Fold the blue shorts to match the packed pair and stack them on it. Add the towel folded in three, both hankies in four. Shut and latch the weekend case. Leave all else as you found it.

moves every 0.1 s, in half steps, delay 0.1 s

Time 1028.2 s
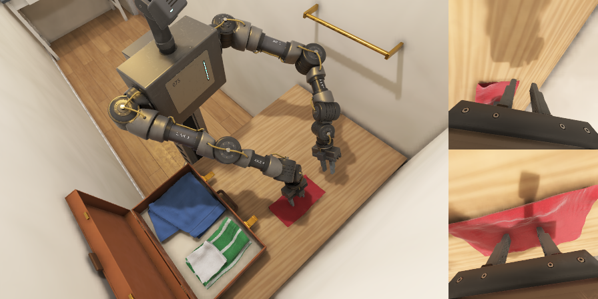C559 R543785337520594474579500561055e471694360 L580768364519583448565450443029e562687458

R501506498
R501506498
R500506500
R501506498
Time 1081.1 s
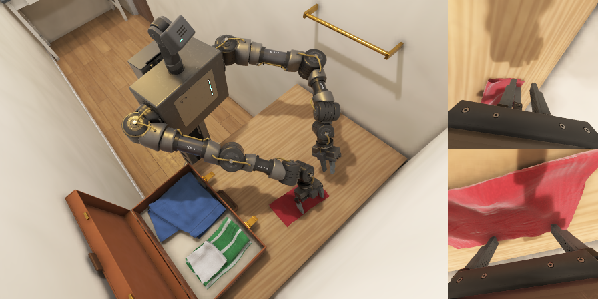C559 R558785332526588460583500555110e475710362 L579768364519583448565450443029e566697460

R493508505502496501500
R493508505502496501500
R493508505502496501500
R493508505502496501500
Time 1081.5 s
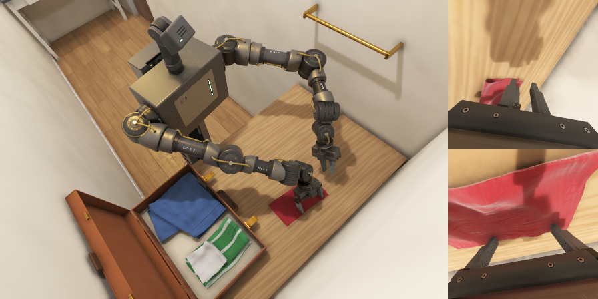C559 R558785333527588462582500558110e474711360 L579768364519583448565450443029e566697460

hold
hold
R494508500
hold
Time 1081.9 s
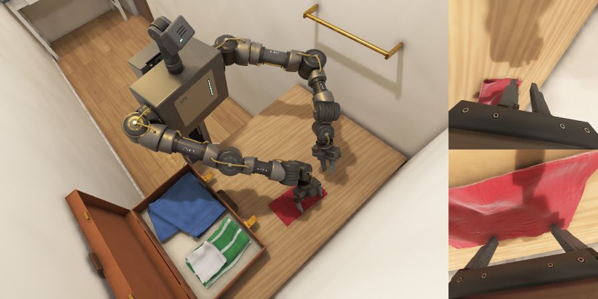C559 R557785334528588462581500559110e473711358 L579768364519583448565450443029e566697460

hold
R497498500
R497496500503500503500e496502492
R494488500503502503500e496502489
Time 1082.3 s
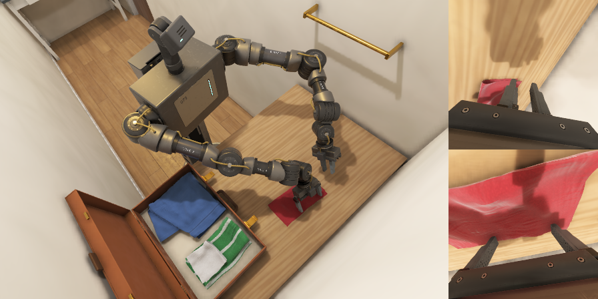C559 R557785334527588462581500559110e473712358 L580768364519583448565450443029e566697460

R492480501505502504485e498496487
R486474504510504506500e504482493
R480478504517504511466e508470496
R471482507521504515500e507470495
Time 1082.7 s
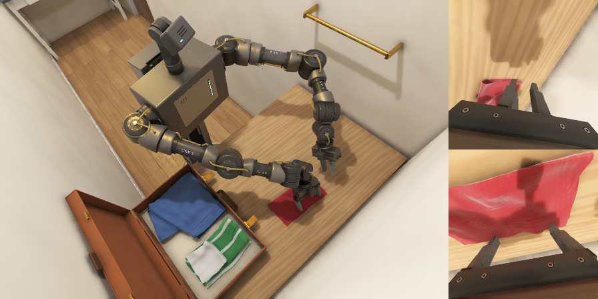C559 R555781334524591467582500557096e472711355 L579768364519583448565450443029e566697460

R465488507523504517475e503476490
R464492506524506518500e502482488
R466500506524506518494e502484491
R471506507522504514500e499490492
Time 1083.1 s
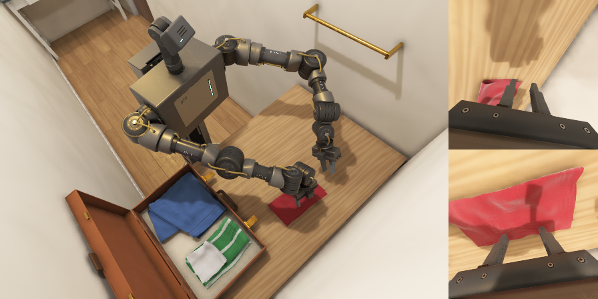C559 R549779335512597481584500555058e473706354 L579768364519583448565450443029e566697460

R475508508519504511496e498498493
R482508506513504509500e497504495
R488506505509502508500e497506497
R493504502505502504500
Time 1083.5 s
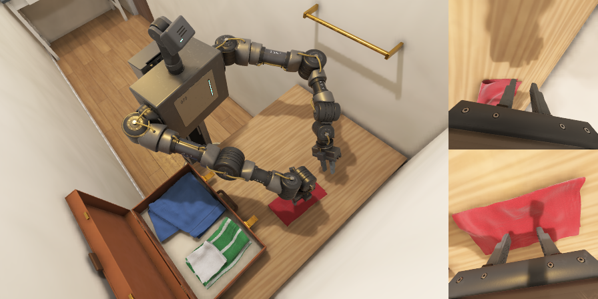C559 R545780337505600492585500553054e473705352 L580768364519583448565450443029e566697460

R496502502
hold
hold
hold
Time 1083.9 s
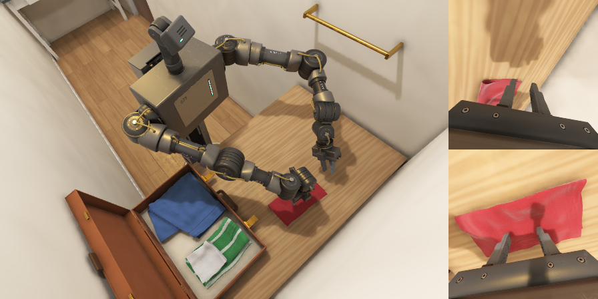C559 R544781337503600494585500552054e473706352 L580768364519583448565450443029e566697460

R500500500500498500500
R500504500e497510500
R499506502502498501500e494520500
R499510502502498501500
R499512502502496501500
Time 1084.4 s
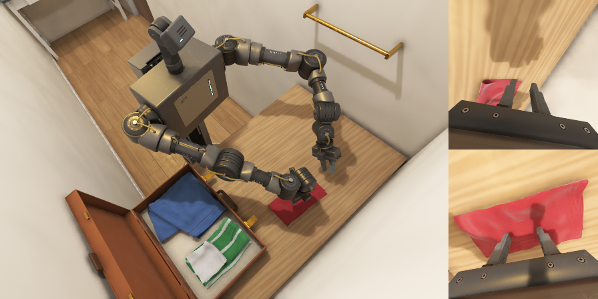C559 R544782337503600495585500553054e472708352 L580768364519583448565450443029e566697460

R497512503500494500500e494518500
R497512503e492526501
R499512502501496498500e493520499
R499508502e497508500
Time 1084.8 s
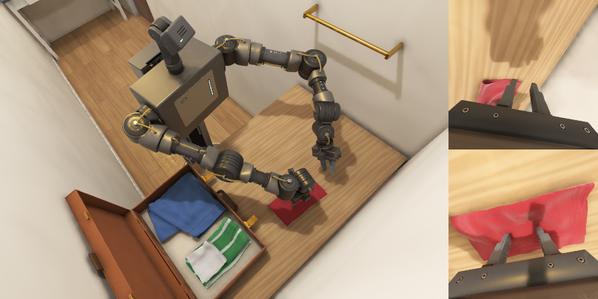C559 R543784338503600495583500556054e471711353 L580768364519583448565450443029e566697460

R499504502502498501500e499504502
R499502502e500502503
Re502498501
hold
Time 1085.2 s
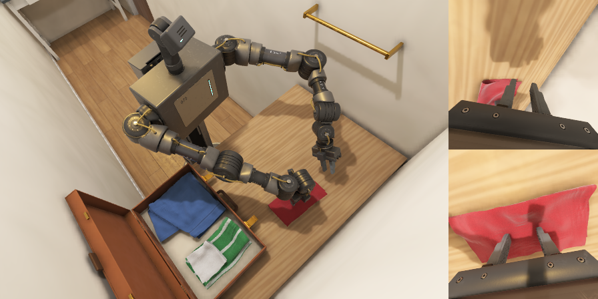C559 R543785338503600496582500557054e471712353 L580768364519583448565450443029e566697460

hold
hold
R500502500
R500504500
R500508500
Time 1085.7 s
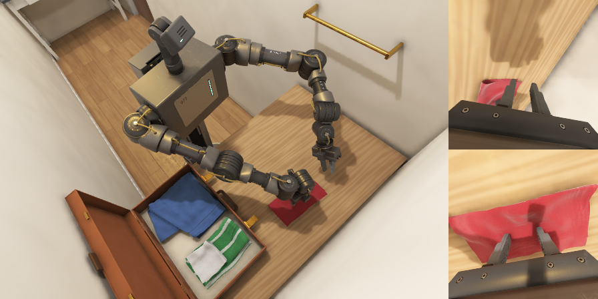C559 R543786338503600496582500557054e471712353 L580768364519583448565450443029e566697460

R500508500
R500510500
R500510500
hold
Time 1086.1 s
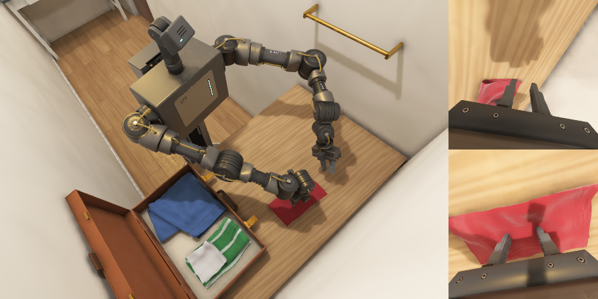C559 R543786338503600496582500557054e471712353 L579768364519583448565450443029e566697460

hold
hold
hold
R500508500500500500496
hold
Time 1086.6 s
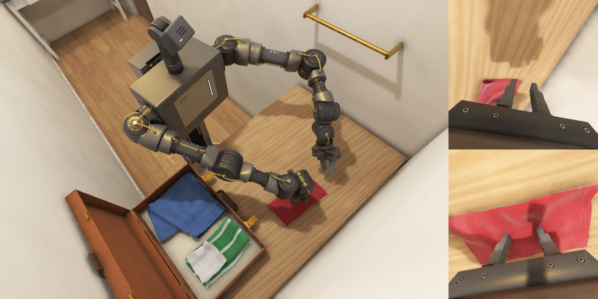C559 R543786338503600496582500557054e471712353 L579768364519583448565450443029e566697460

hold
R498508499
R498508499500500500496
hold
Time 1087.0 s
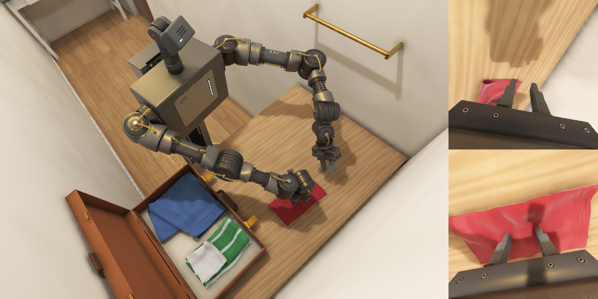C559 R543786338503600496582500557050e471712353 L579768364519583448565450443029e566697460

hold
hold
R498510499500500500496
hold
R498508499
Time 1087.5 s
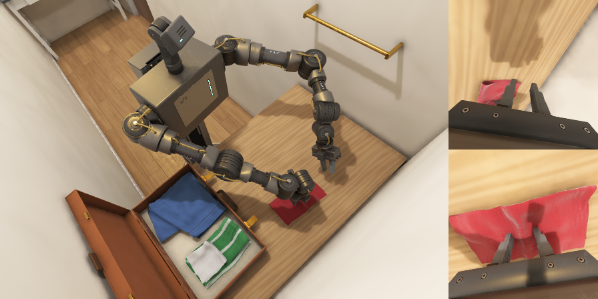C559 R543786338503600496582500557042e471712353 L579768364519583448565450443029e566697460

hold
R498508499500502500495
hold
R498510499
R498510499500500500500
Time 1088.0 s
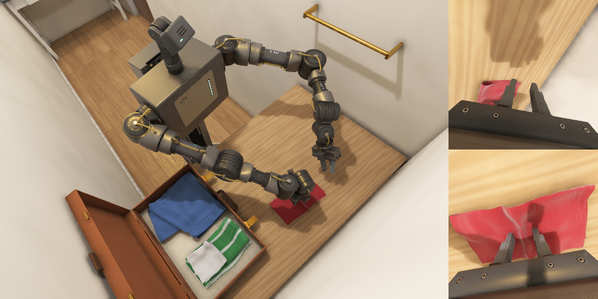C559 R543786338503600496582500557038e471712353 L579768364519583448565450443029e566697460

R497508500500500500496
hold
R498510499
hold
